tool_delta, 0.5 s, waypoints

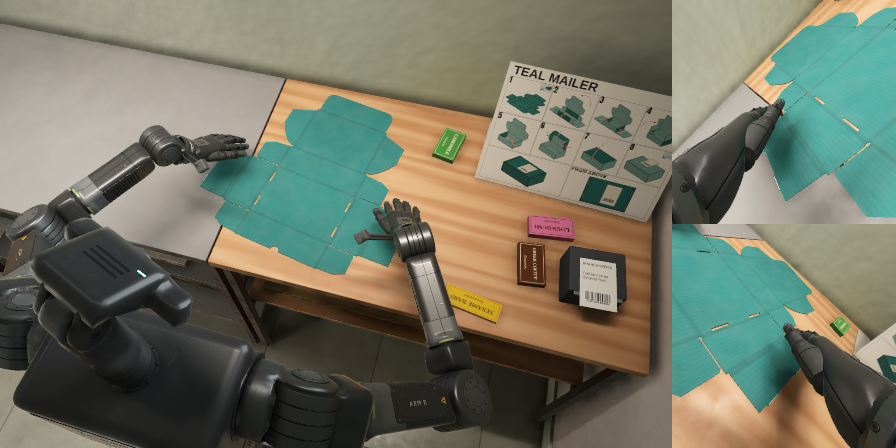R 87 1158 583, -11 99 -3, 4 3 100, 28, tips 55 104 75, 26 141 100, 5 153 102, -17 145 98, -40 123 85. L -339 1158 791, 6 99 -9, -59 -4 -81, 28, tips 56 -104 74, 26 -141 101, 4 -153 102, -18 -145 97, -40 -123 85. Base. Camera 1969, -3 88 48, 100 4 0

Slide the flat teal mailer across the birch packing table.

R497502529500500500501t500500500i501502496m500500500r500500500 L495499530500500501501t501500500i501497497m500500500r500500500l500500500 B500500500
